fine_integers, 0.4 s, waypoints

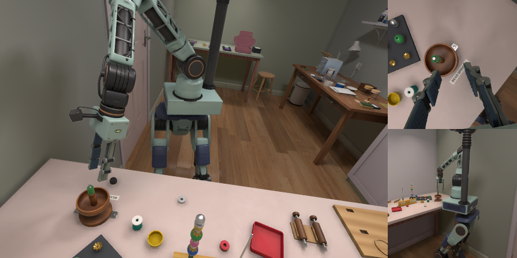R 452 -345 929, 18 -27 -95, -83 -56 0, 49. Base. Camera 915 -210 1389, -80 24 -55, 21 97 13
45150,-34468,92942,26142,-13787,4260,4948,0,0,0

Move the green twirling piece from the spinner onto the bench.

49327,-35591,94518,25111,-14109,5658,4949,-5,5,0
